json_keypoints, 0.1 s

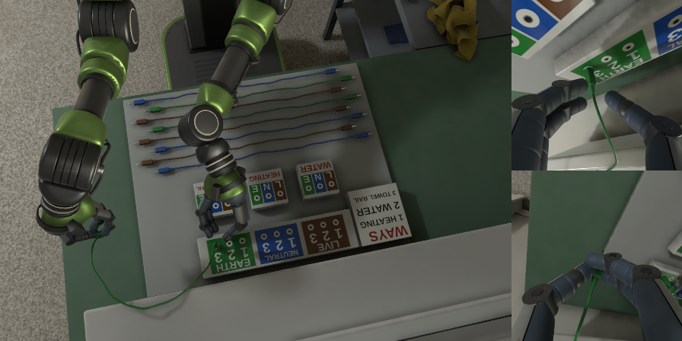R 727 -364 158, 15 11 -98, -45 89 3, 0, tips 0 -9 145, 12 -3 142, -12 10 146. L 767 -129 91, 67 -25 -70, 57 77 28, 18, tips 0 18 145, 12 -18 147, -12 -18 147. Base. Camera 899 -114 992, -27 9 -96, 20 98 4
{"right": {"points": [709.2, -377.3, 276.0, 731.6, -373.0, 157.7, 722.6, -355.2, 158.3], "thumb": [0.0, -8.8, 145.2], "index": [11.5, -2.6, 142.0], "middle": [-11.5, 10.0, 146.2]}, "left": {"points": [686.6, -99.3, 174.5, 778.3, -114.2, 96.3, 756.4, -143.6, 85.5], "thumb": [0.0, 17.5, 145.1], "index": [11.5, -18.0, 147.0], "middle": [-11.5, -17.8, 147.1]}, "base": [0.0, 0.0, 0.000]}

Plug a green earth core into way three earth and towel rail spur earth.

{"right": {"points": [688.6, -336.3, 273.4, 723.1, -331.9, 158.1, 714.1, -314.0, 157.8], "thumb": [0.0, 3.7, 140.0], "index": [11.5, -5.8, 139.9], "middle": [-11.5, -11.9, 134.3]}, "left": {"points": [670.8, -69.7, 210.4, 762.4, -84.8, 132.0, 740.8, -113.7, 121.4], "thumb": [0.0, 17.7, 145.1], "index": [11.5, -16.5, 147.0], "middle": [-11.5, -17.0, 147.1]}, "base": [-0.1, 0.0, 0.000]}
